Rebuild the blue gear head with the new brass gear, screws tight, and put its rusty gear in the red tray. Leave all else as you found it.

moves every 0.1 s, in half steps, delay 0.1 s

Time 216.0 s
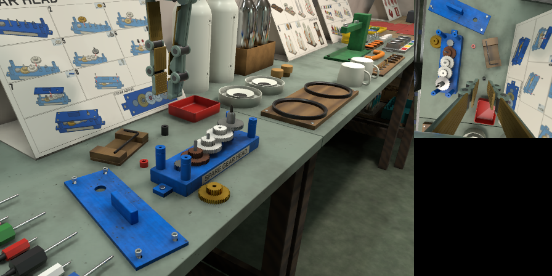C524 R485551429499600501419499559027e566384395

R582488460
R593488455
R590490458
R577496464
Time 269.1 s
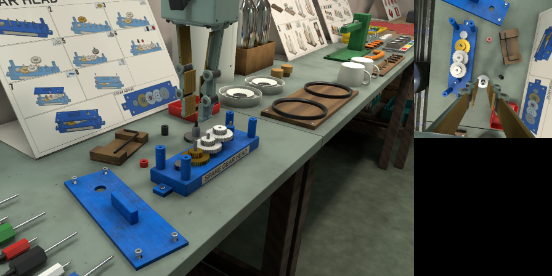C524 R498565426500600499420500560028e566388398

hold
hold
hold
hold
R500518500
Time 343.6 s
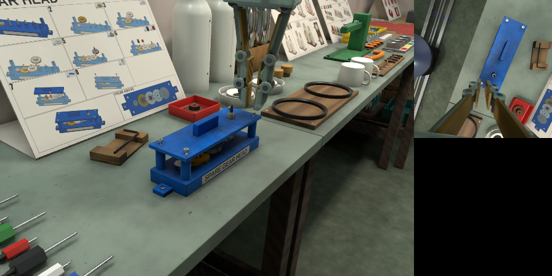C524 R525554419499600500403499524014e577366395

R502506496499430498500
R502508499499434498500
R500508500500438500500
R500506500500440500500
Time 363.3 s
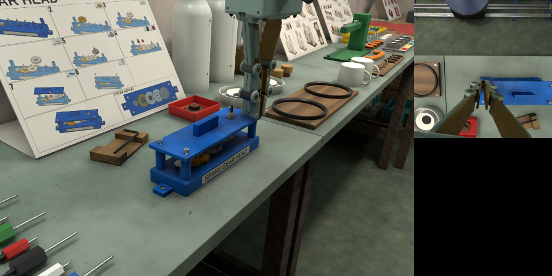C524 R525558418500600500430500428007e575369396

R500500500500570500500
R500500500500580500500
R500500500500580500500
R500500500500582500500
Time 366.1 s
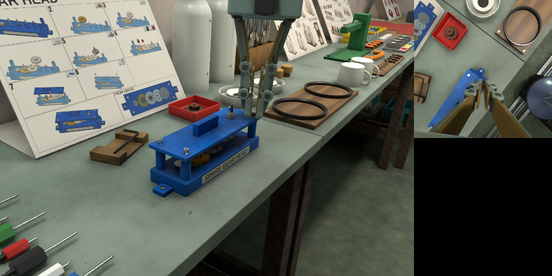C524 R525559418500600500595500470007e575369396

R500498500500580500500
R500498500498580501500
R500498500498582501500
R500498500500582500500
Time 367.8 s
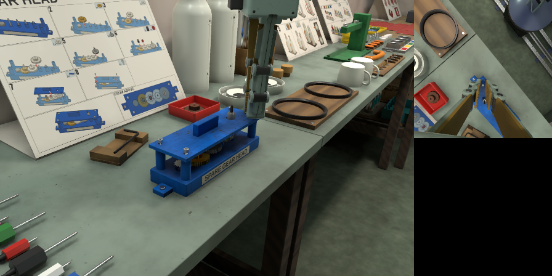C524 R525558418500600500525500403014e575369396

R500500500500418500500
R500500500500420500500
R500500500500420500500
R500500500500420500500
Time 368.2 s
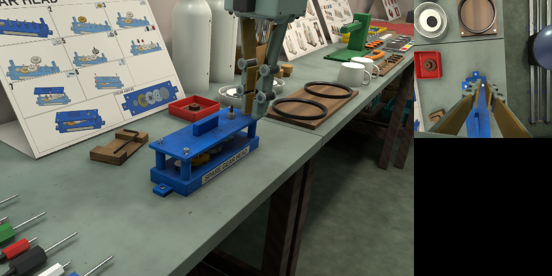C524 R525558418500600500576500435014e575369396

R500500500500420500500
R500500500500420500500
R500500500500420500500
R500500500500420500500
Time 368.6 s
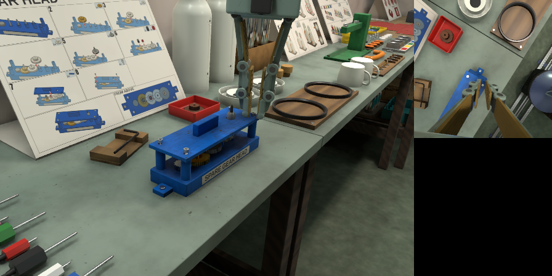C524 R525558418500600500600500491014e575369396

R500500500500418500500
R500500500500418500500
R500500500500420500500
R500500500500420500500
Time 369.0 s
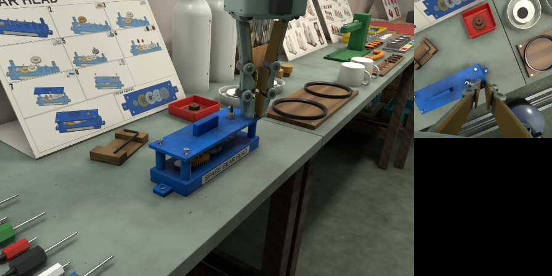C524 R525558418500600500587500550014e575369396

R500500500500420500500
R500500500500420500500
R500500500500420500500
R500500500500420500500
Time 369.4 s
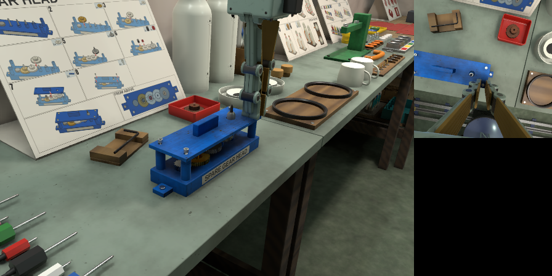C524 R525558418500600500542500591014e575369396

R500500500500418500500
R500500500500418500500
R500500500500420500500
R500500500500420500500
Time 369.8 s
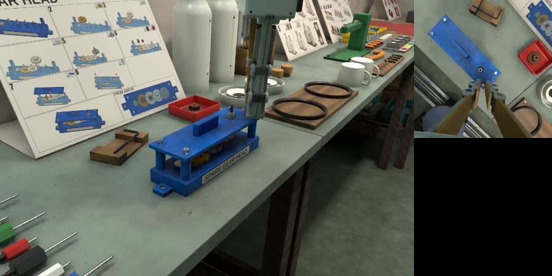C524 R525558418500600500482500598014e575369396

R500500500500420500500
R500500500500420500500
R500500500500420500500
R500500500500420500500
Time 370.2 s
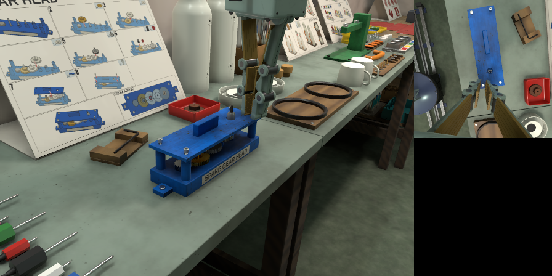C524 R525558418500600500429500570014e575369395

R500500500500420500500
R498500501500420500500
R498500501500418500500
R500500500500418500500
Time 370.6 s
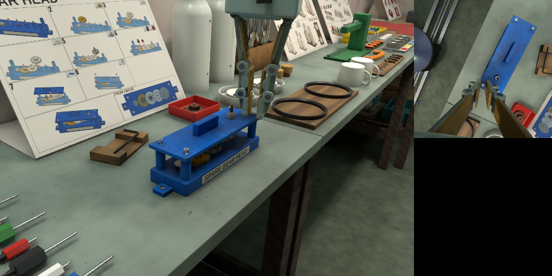C524 R525558418500600500401500517014e575369395

R502500499500420500500
R500500500498420501500
R500500500498420501500
R500500500500420500500
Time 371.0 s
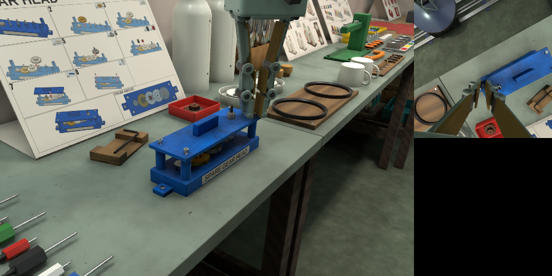C524 R525558418500600500410500456014e575369396

R500500500500442500500
R500500500500474500500
hold
R500500500500500500492
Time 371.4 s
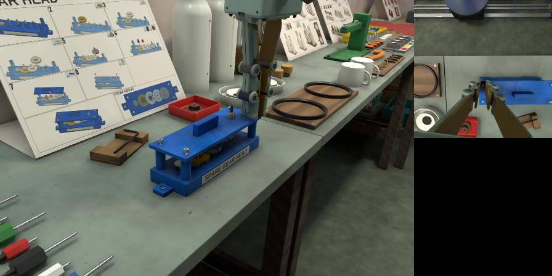C524 R525558418500600500430500428014e575369396

hold
hold
hold
hold
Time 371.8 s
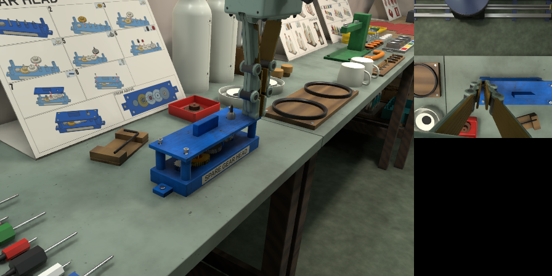C524 R525559418500600500430500429007e575369396

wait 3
R500500500500534500500
R500500500500568500500
R500500500500580500500
R500498500500582500500
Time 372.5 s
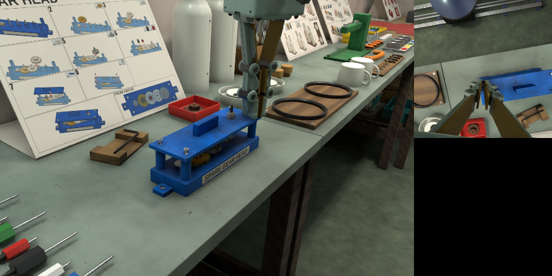C524 R525559418500600500411500455007e575369396

R500498500500582500500
R500498500500580500500
R500498500500580500500
R500498500500580500500
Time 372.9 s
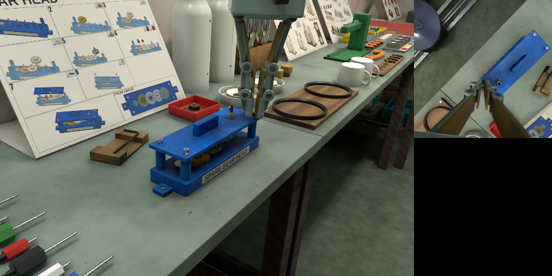C524 R525559418500600500401500515007e575369396

R500498500500580500500
R500498500500582500500
R500498500500582500500
R500498500499580498500
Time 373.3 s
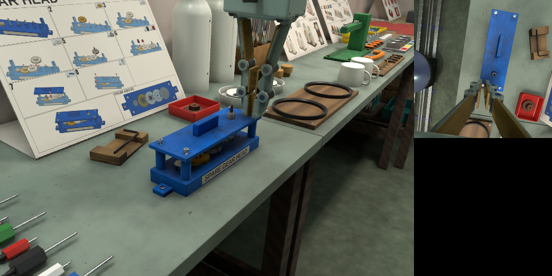C524 R525559418500600500428499569007e575369395

R500498500499580498500
R500500500500580500500
R500500500501580502500
R500500500500580500500
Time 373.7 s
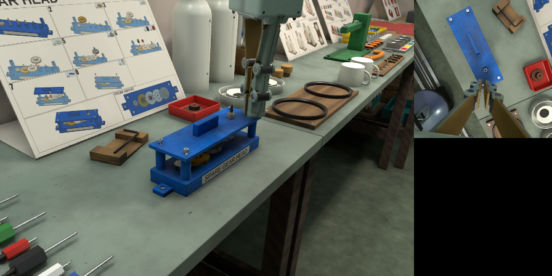C524 R525558418500600500481500598007e575369395

R500500500500580500500
R500500500500580500500
R500500500500580500500
R500500500498582501500
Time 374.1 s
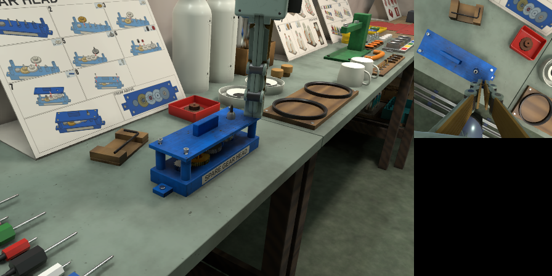C524 R525558418500600500540500592007e575369395

R500500500498582501500
R500500500500580500500
R500500500500580500500
R500500500500580500500
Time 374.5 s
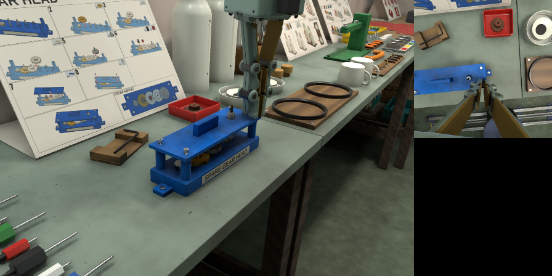C524 R525558418500600500586500551007e575369395

R500500500500580500500
R500500500499580498500
R500500500498580501500
R500500500498582501500
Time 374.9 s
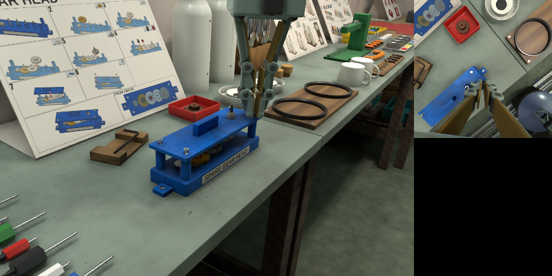C524 R525558418500600500600500493007e575369396

R500500500500582500500
R500500500502580499500
R500500500500580500500
R500500500498580501500
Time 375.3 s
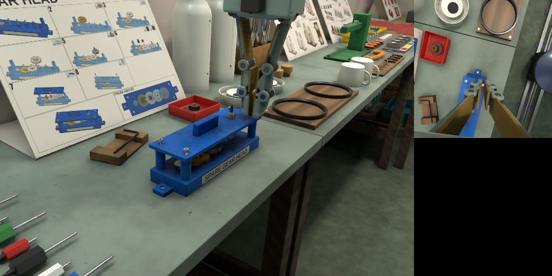C524 R525558418500600501577500437007e575369395

R500500500498580501500
R500500500500582500500
R500500500502582499500
R500500500500580500507
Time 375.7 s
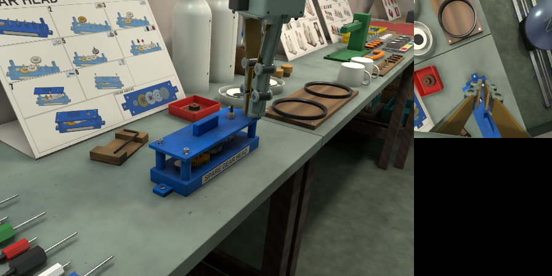C524 R525558418500600500526500403007e575369395

R500500500500558500500
R500500500500526500500
hold
hold
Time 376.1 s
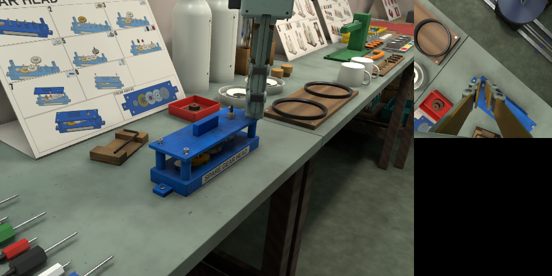C524 R525558418500600500492500400014e575369395

hold
R500500500498466501500
R500500500500432500500
R500500500500420500500
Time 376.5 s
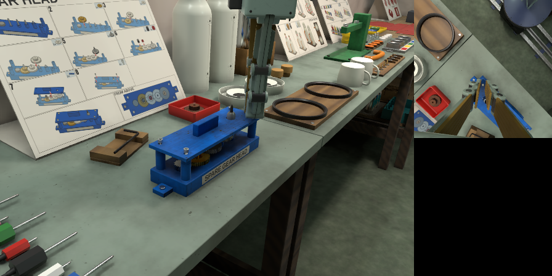C524 R525558418500600500517500401014e575369396

R499500498500418500500
R500500500500418500500
R500500500500420500500
R500500500500420500500
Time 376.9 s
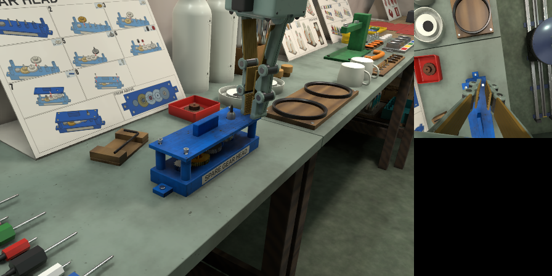C524 R525558418500600500571500429014e575369395

R501500502500418500500
R500500500500418500500
R500500500500420500500
R500500500500420500500
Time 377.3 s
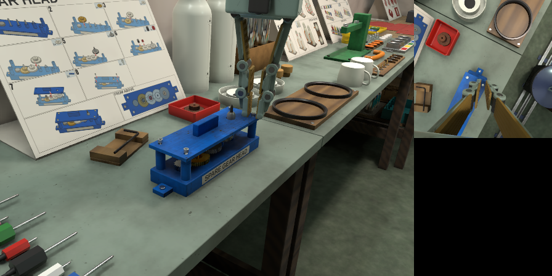C524 R525558418500600500599500484014e575369396

R500500500500420500500
R500500500500420500500
R500500500500420500500
R500500500500420500500
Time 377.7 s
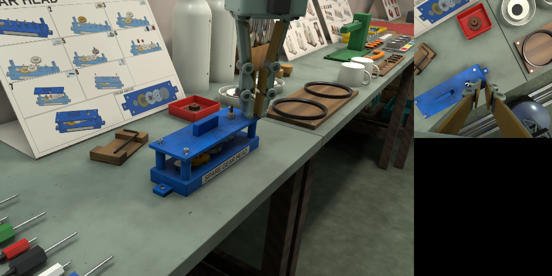C524 R525558418500600500590500543014e575369396

R500500500500418500500
R500500500500420500500
R500500500500420500500
R500500500500420500500
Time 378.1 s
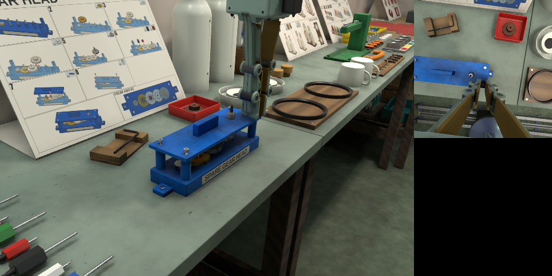C524 R525558418500600500549500587014e575369396

R500500500500420500500
R500500500500418500500
R500500500501418502500
R500500500501420502500
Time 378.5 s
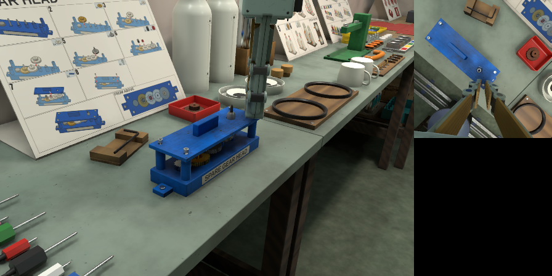C524 R525558418500600500490500599014e575369396

R500500500500420500500
R500500500500420500500
R500500500500420500500
R500500500500420500500
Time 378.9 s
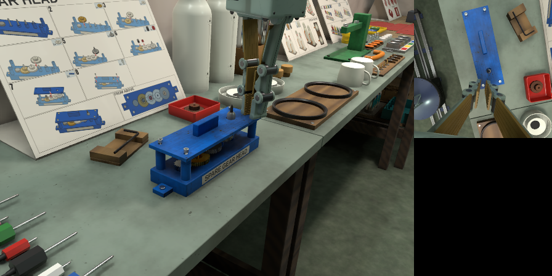C524 R525558418500600500434500576014e575369396

R498500501500420500500
R500500500500420500500
R500500500500418500500
R500500500501418502500
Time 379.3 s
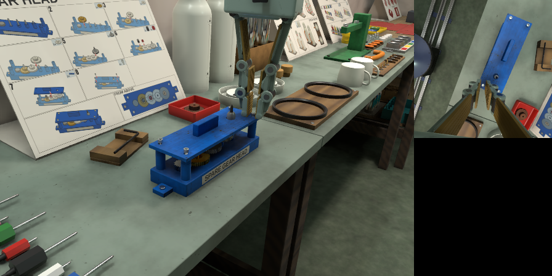C524 R525558418500600499403500524014e575369396

R500500500501420502500
R500500500500420500500
R500500500500420500500
R501500502500420500500
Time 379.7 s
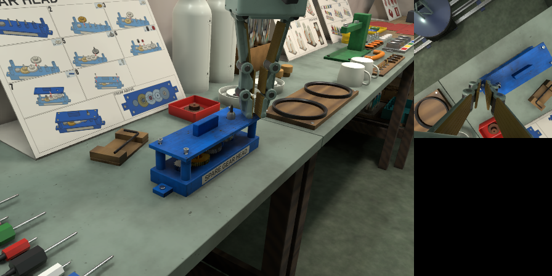C524 R525559418500600500407500463014e575369396

R501500502500420500500
R500502500500440500500
R500500500500474500500
R500500500500496500493
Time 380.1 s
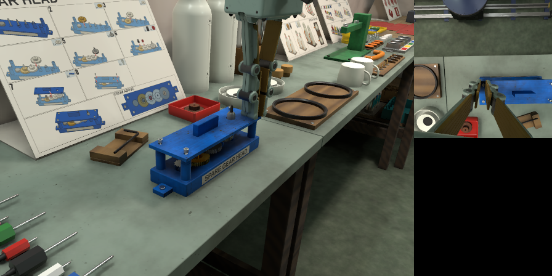C524 R525558418500600500430500428014e575369396

hold
hold
R500498500
hold
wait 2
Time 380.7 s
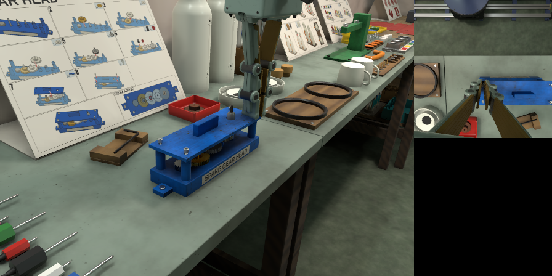C524 R525559418500600500430500429007e575369396

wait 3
R501496502500534500500
R501496502500568500500
R500498500500580500500
R500498500500580500500
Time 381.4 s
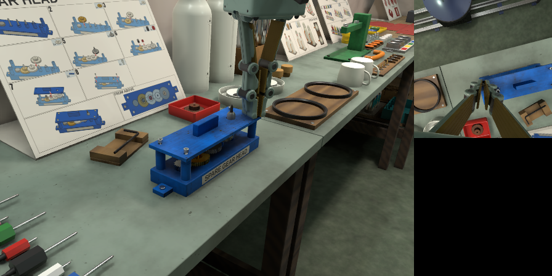C524 R525558418500600500408500462007e575369396

R500498500500582500500
R501498502500582500500
R501498502500580500500
R500498500500580500500
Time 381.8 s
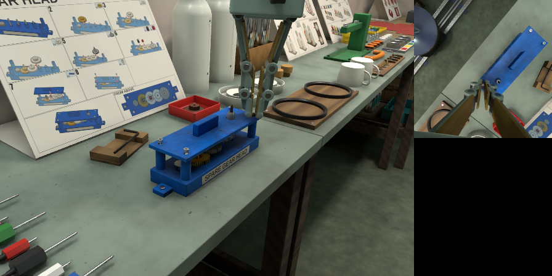C524 R525558418499600500402499522007e575369396

R500498500499580498500
R500498500499580498500
R501498502500582500500
R501498502502582499500
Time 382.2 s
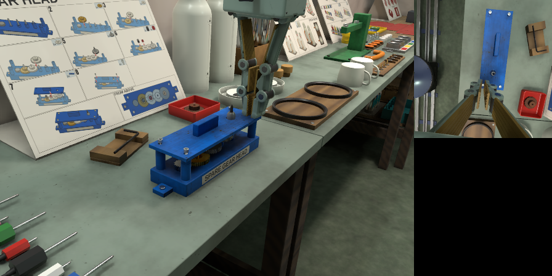C524 R525558418500600500433500574007e575369396

R500498500500580500500
R500498500500580500500
R500498500500580500500
R500498500500580500500
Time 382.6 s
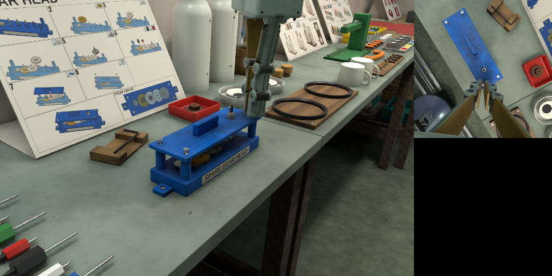C524 R525558418500600500488500599007e575369396

R500498500500582500500
R500498500500582500500
R500498500500580500500
R500498500500580500500
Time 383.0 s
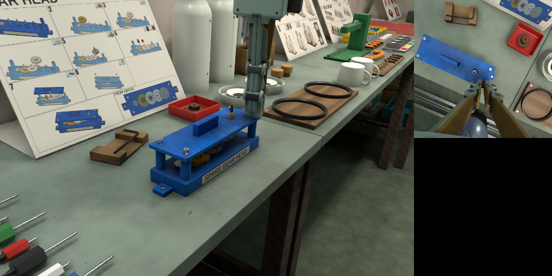C524 R525558418500600500547500588007e575369395

R500498500500582500500
R501498502500582500500
R501498502500580500500
R501498502498580501500
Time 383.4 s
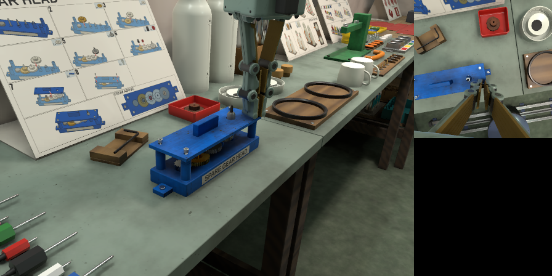C524 R525558418500600500589500545007e575369395

R500498500498580501500
R501498502500580500500
R501498502502580499500
R501498502500582500500
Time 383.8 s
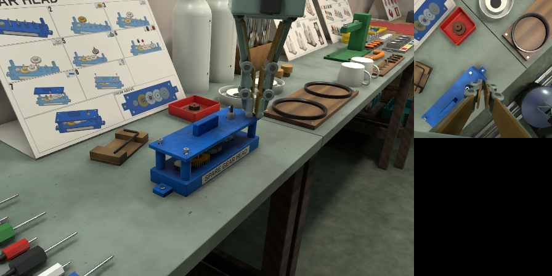C524 R525558418500600500599500485007e575369395

R500498500500582500500
R500498500500580500500
R500500500500580500500
R500500500500582500500
